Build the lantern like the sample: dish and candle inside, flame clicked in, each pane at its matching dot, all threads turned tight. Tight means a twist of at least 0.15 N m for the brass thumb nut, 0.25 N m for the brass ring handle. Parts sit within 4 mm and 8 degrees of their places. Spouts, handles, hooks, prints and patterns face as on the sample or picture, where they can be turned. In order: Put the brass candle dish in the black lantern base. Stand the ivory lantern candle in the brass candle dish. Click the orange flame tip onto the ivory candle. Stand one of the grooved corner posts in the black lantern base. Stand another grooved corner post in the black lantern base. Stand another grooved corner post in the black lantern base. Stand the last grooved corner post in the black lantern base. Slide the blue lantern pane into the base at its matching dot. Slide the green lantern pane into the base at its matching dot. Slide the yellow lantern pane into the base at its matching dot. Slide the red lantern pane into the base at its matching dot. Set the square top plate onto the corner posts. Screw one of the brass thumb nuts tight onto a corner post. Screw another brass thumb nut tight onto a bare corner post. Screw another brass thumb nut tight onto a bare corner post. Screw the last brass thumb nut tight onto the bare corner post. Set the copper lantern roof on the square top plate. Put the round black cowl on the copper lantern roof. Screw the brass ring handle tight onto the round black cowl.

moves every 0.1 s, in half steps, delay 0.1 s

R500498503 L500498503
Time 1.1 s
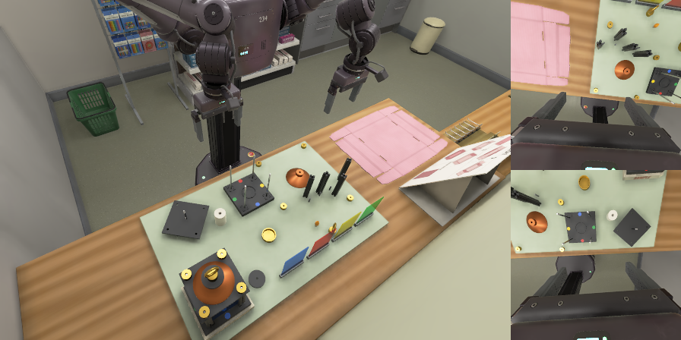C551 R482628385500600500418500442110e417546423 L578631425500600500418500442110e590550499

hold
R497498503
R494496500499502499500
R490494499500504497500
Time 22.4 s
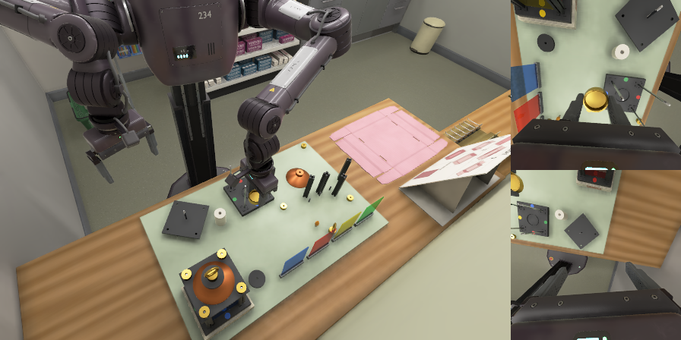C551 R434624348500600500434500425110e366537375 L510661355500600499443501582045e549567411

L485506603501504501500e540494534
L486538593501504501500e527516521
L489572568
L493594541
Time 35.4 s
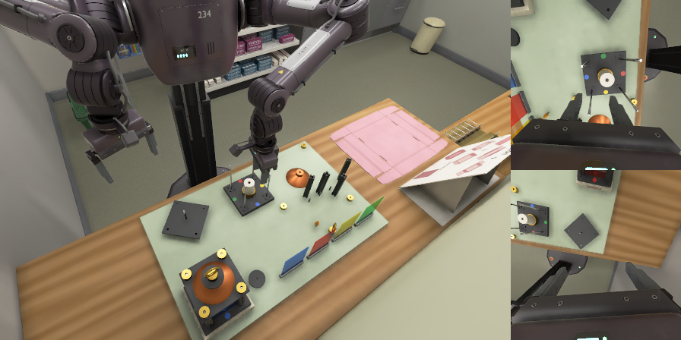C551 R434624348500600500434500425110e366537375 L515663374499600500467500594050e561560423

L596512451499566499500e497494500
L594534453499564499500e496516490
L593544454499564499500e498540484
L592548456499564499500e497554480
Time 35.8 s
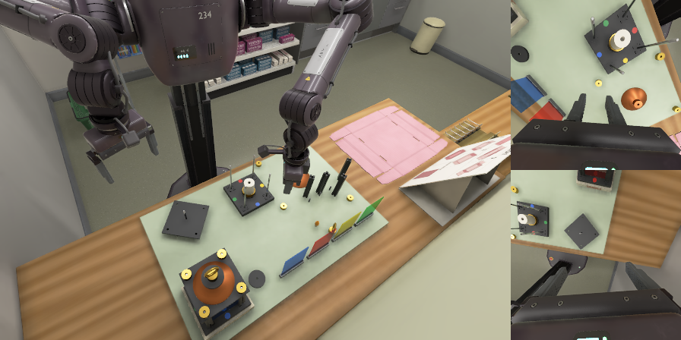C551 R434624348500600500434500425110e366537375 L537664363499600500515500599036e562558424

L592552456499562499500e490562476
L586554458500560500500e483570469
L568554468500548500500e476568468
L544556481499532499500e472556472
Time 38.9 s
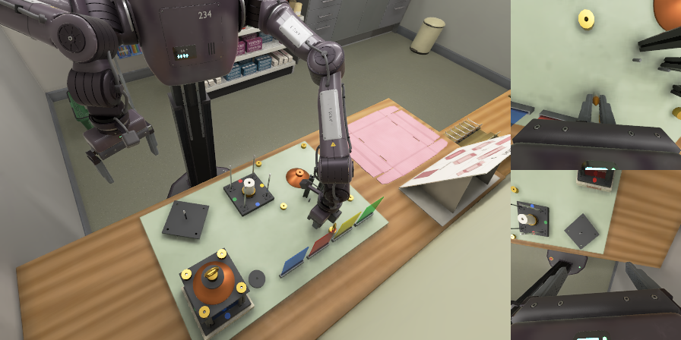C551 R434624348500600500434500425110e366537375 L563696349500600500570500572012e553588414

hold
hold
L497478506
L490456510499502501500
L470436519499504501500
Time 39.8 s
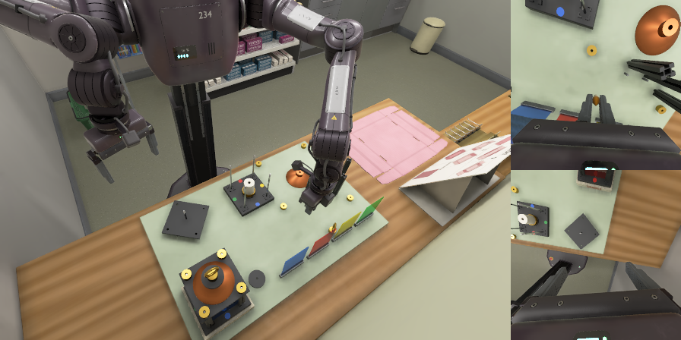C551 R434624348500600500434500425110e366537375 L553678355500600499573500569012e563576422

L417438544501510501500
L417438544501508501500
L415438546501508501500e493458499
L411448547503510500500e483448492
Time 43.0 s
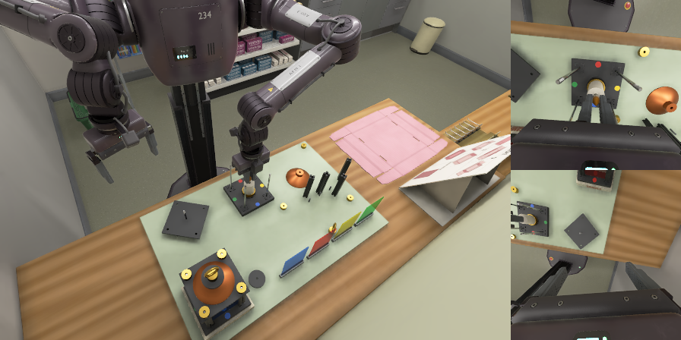C551 R434624348500600500434500425110e366537375 L505677379500600500584501555012e559574418

L500508503
L501508504
hold
hold
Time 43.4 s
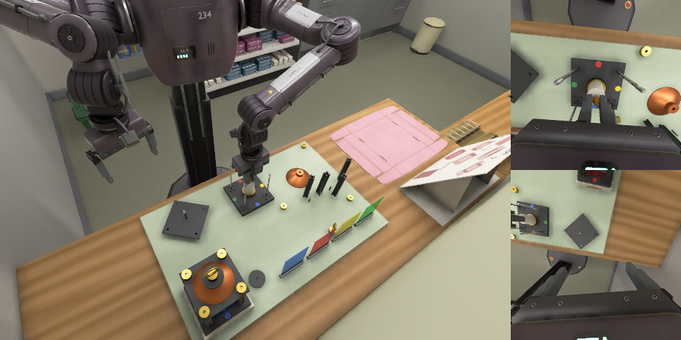C551 R434624348500600500434500425110e366537375 L505678379500600499584501555012e559574418

L501508504
L501514504
L501516504
L501514504
L501514504
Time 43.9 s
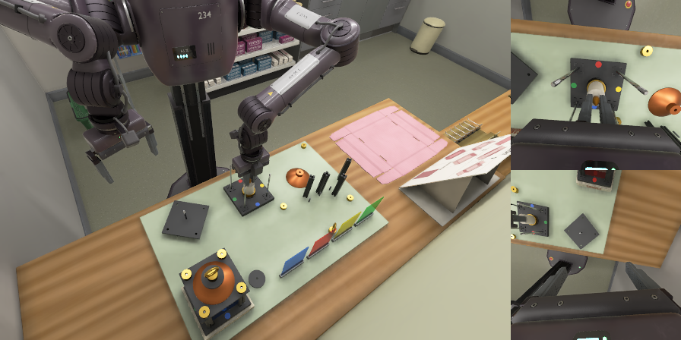C551 R434624348500600500434500425110e366537375 L506679379500600499584501555012e559575418

hold
hold
L501506504
L501500504501500499514
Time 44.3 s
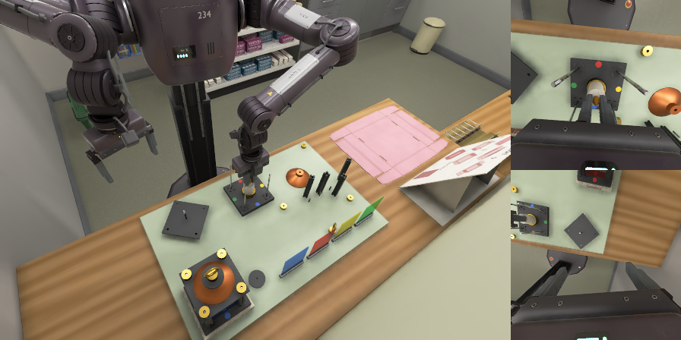C551 R434624348500600500434500425110e366537375 L505679379500600499584501555012e558575418

L501500504
L501500504500500500500
hold
hold
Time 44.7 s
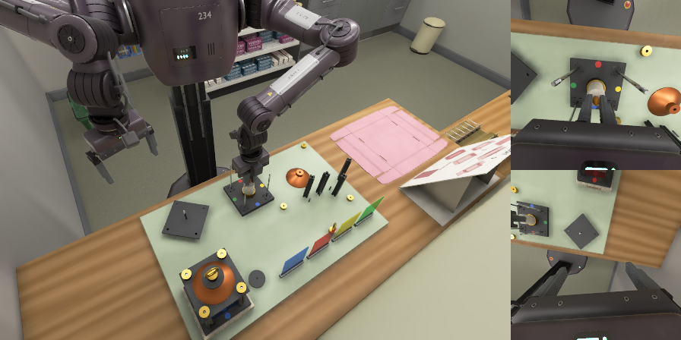C551 R434624348500600500434500425110e366537375 L506679379500600500584500555019e558575418

L500498503
hold
hold
L500478503
L503452503500502500500
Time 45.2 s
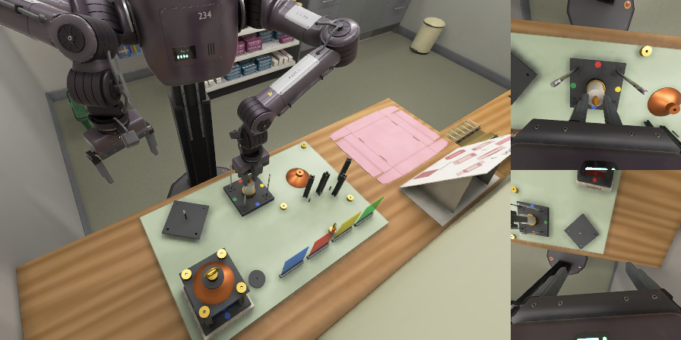C551 R434624348500600500434500425110e366537375 L506679379500600500584500555026e558575418

L514424503500514500500
L533408504500530500508
L562430505500556500500e530444544
L585462505500578500500e536458552
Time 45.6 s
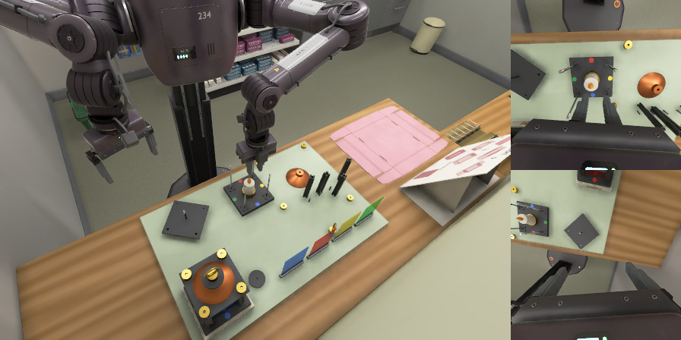C551 R434624348500600500434500425110e366537375 L511662379500600500592500539026e562566422

L595486506500588500500e533474552
L598496506500590500500e527480549
L596500505500592500500e523484545
L596500505500592500500e519484541
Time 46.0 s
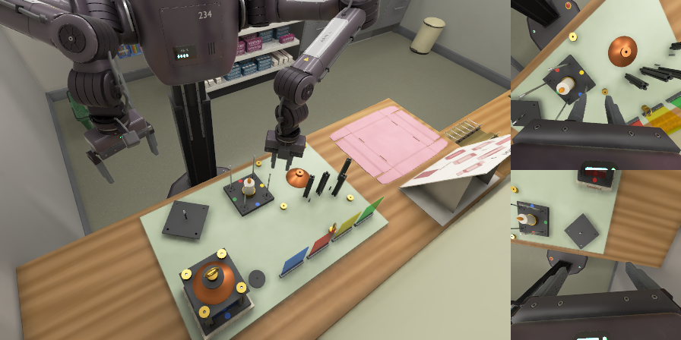C551 R434624348500600500434500425110e366537375 L532659380500600500596500474034e570559434

L596500505500592500500
L592502506500588500500
L579516505500576500500e513516518
L561530504499558499500e516540513
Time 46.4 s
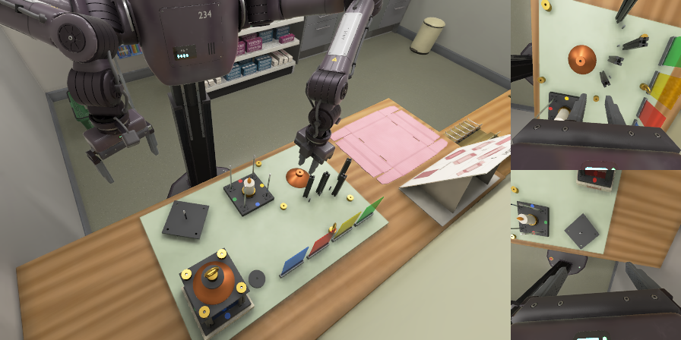C551 R434624348500600500434500425110e366537375 L553660381499600500559500419034e573556443

L533532504499532499500e508538500
L509526503500512500500
L499512501
hold
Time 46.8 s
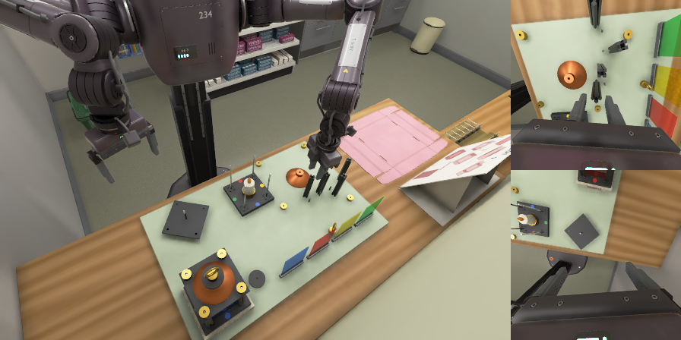C551 R434624348500600500434500425110e366537375 L559667381499600500540501408034e576562445

hold
hold
L499500501
hold
L499500501500492500500
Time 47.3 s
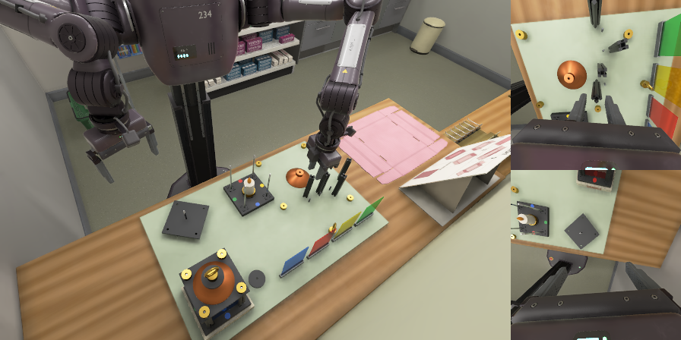C551 R434624348500600500434500425110e366537375 L559667381499600500540500408034e576563445

L499500501500480500500
L497502503500462500500
L496504501500444500500
L496508499500430497500
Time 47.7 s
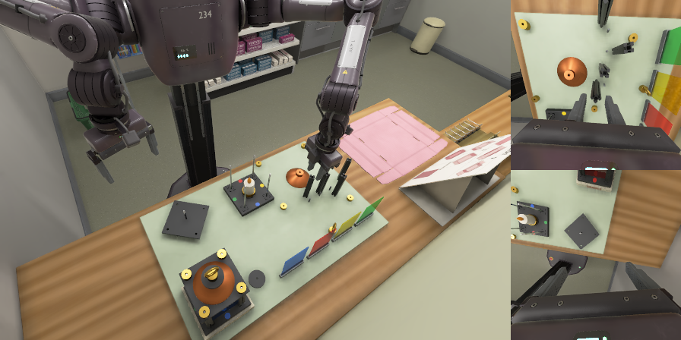C551 R434624348500600500434500425110e366537375 L559667381499600500554501416034e576564445

L496510499500424497500
L496516499500432500500
L497528500500448500500
L496538501500468500500
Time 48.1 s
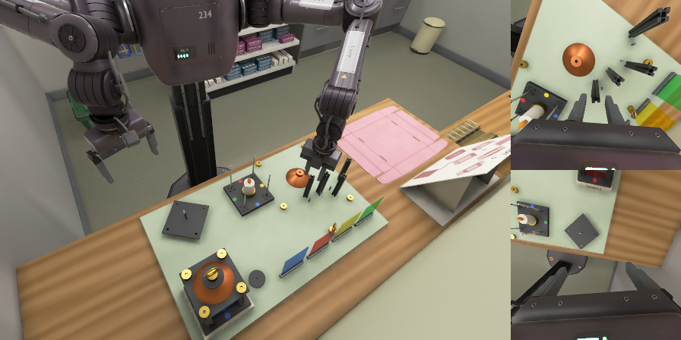C551 R434624348500600500434500425110e366537375 L558670380500600500590500456034e576568444

L499546501e494522483
L499542501e493516482
L497530503499500499500
L499514501497500500476
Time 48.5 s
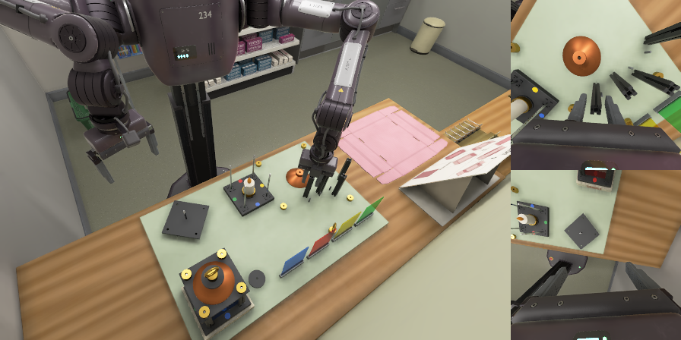C551 R434624348500600500434500425110e366537375 L558679380500600501595500469034e576573441

L500504503500500500500
hold
hold
hold
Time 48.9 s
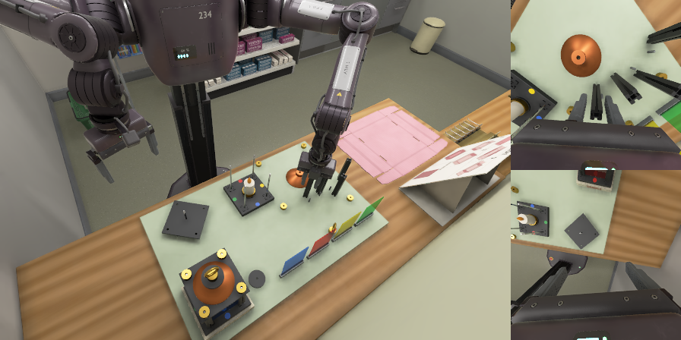C551 R434624348500600500434500425110e366537375 L558681380500600500595500470026e575574441

hold
hold
L500500503500500500494
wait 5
L499480501
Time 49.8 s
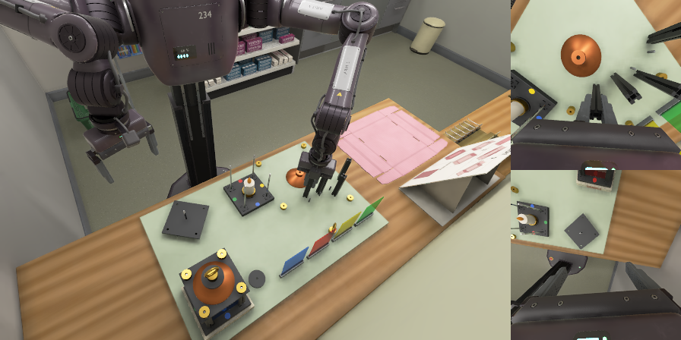C551 R434624348500600500434500425110e366537375 L558681380500600500595500470016e575574441

L496456501500502500500
L483428500499508501500
L467410499500516500500
L448410496501528499500
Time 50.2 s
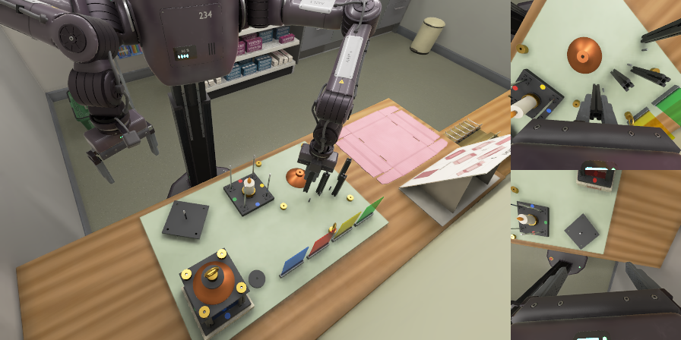C551 R434624348500600500434500425110e366537375 L555670380500600500594500465016e576570443

L431418493500538500500
L421424492500542500500e477452472
L418426492500544500500e464438462
L419426493501544501500e462438465
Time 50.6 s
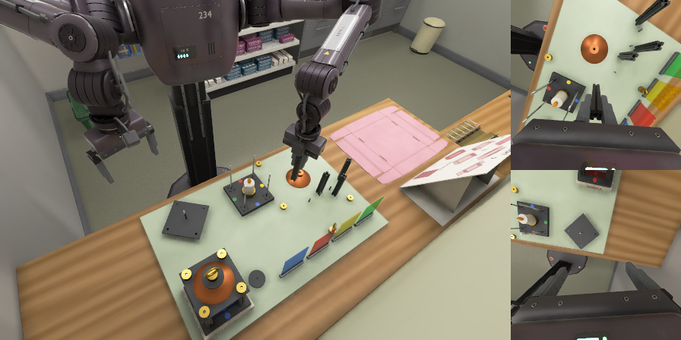C551 R434624348500600500434500425110e366537375 L540652378500600500580499440016e573560441

L421432495501542501500e459442468
L432458495500536500500e460454469
L449486497500528500500e469476472
L473506499500516500500e483494480
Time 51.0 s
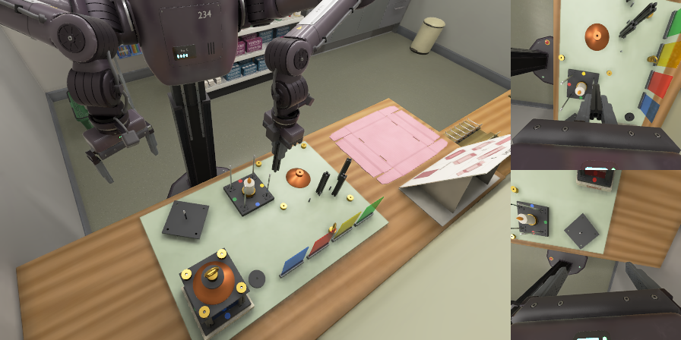C551 R434624348500600500434500425110e366537375 L524640376501600500558500419016e565547434

L494516500
L501516501
L501512504
L501506504
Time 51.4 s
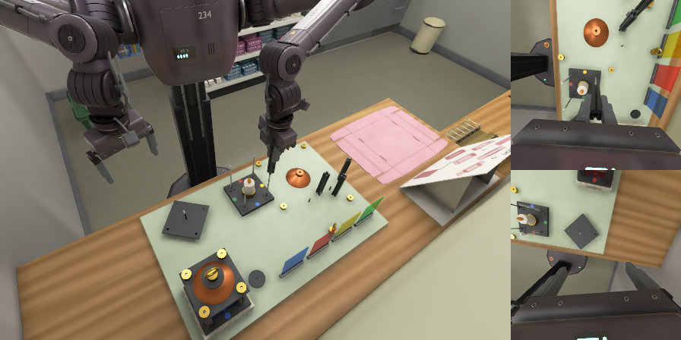C551 R434624348500600500434500425110e366537375 L522643376501600500554500416016e563547431

hold
hold
hold
hold
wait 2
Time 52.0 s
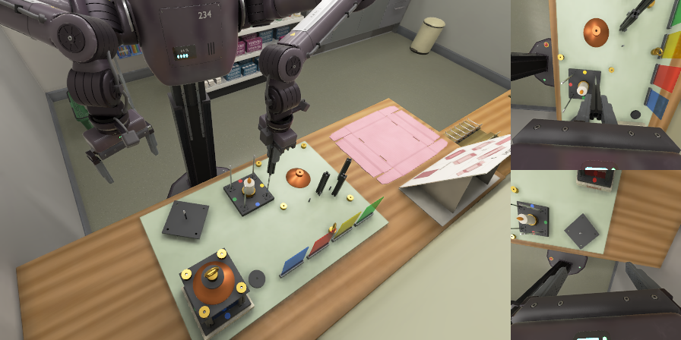C551 R434624348500600500434500425110e366537375 L522644376501600500555500416016e563547431

L500500503
L500504503
L499508501
L499508501
L500506503
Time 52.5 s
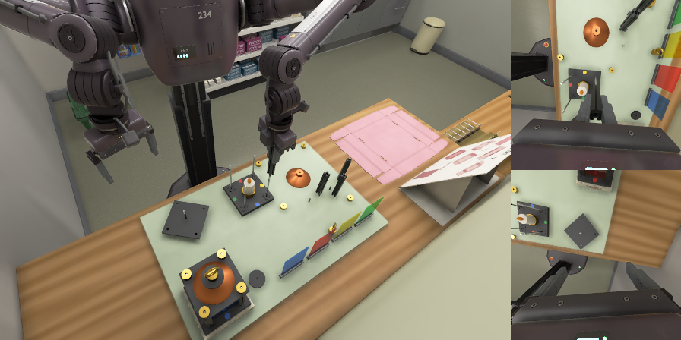C551 R434624348500600500434500425110e366537375 L522645376501600500555500416016e563548431

L500506503499500501500
L500506503
hold
hold
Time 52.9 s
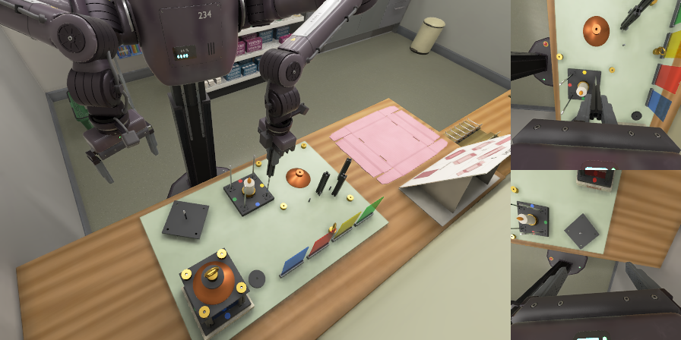C551 R434624348500600500434500425110e366537375 L522647376500600500555500416016e563549431

hold
L500518503
L500540503
L501562501
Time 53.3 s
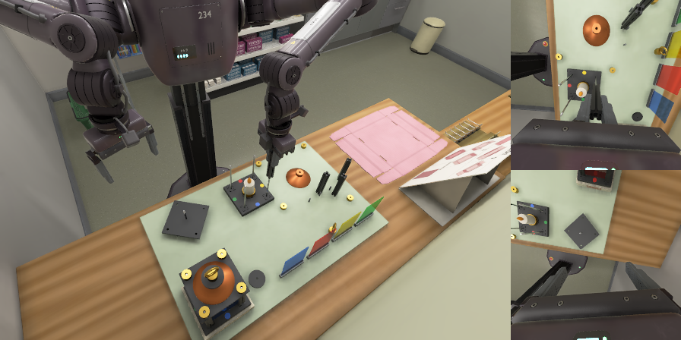C551 R434624348500600500434500425110e366537375 L521650376500600500555500416016e563550430

L501576501
L500584503500500500500
L500580503
L500564503
